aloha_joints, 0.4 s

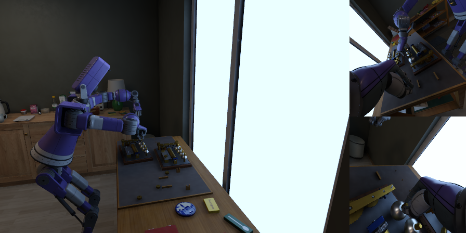R joints 105 7 -95 98 41 -70 71, 480 151 111, 2 1 -100, 87 49 2, 2, tips 16 35 124, 16 58 125, 7 45 63, -10 43 56. L joints 121 73 -95 68 128 -86 -87, 473 432 205, 0 0 -100, -17 99 0, 0, tips 15 -41 124, 23 -50 125, 6 -50 125, -10 -41 61. Torso joints 417. Base. Camera 317 -1503 748, 25 93 -27, 97 -26 0
[2.110, 1.279, -1.657, 1.192, 2.241, -1.505, -1.515, 0.00, 0.015, -0.041, 0.124, 0.023, -0.050, 0.125, 0.006, -0.050, 0.125, -0.010, -0.041, 0.061, 1.841, 0.120, -1.657, 1.711, 0.724, -1.225, 1.235, 0.02, 0.016, 0.035, 0.124, 0.016, 0.058, 0.125, 0.007, 0.045, 0.063, -0.010, 0.043, 0.056, 0.417, 0.000, 0.000, 0.000]

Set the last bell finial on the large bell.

[2.110, 1.279, -1.657, 1.192, 2.241, -1.505, -1.515, 0.00, 0.015, -0.045, 0.123, 0.023, -0.048, 0.124, 0.006, -0.048, 0.124, -0.010, -0.041, 0.061, 1.837, 0.120, -1.659, 1.709, 0.719, -1.222, 1.236, 0.00, 0.017, 0.045, 0.121, 0.017, 0.048, 0.121, 0.007, 0.045, 0.063, -0.010, 0.043, 0.056, 0.417, 0.000, 0.000, 0.000]
